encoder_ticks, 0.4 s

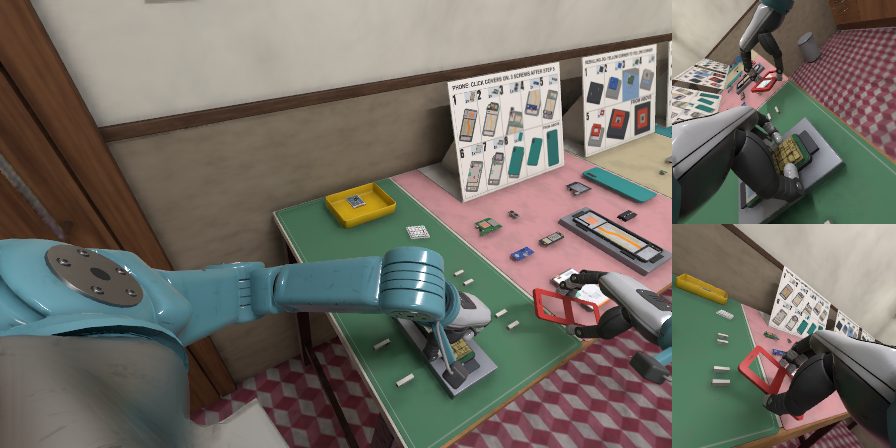R joints 101 24 -114 82 -127 10 -120, 631 6 57, 12 39 -91, 76 56 33, 45, tips 15 17 124, 21 76 126, 4 77 126. L joints 40 31 -45 129 23 -93 43, 454 108 25, -1 -3 -100, -96 27 1, 21, tips 16 -21 107, 17 -71 107, 6 -44 64. Torso joints 230. Base. Camera 158 62 489, 51 55 -66, 73 -68 0
3194,2316,746,2976,598,2165,684,45,15,17,124,21,76,126,4,77,126,2504,2399,1535,3518,2308,994,2541,21,16,-21,107,17,-71,107,6,-44,64,230,0,0,2048

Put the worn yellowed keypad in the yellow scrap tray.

3194,2315,747,2976,598,2166,684,30,17,35,121,20,65,124,4,71,125,2527,2426,1591,3530,2371,973,2528,7,16,-25,106,18,-66,106,6,-45,63,230,0,0,2048
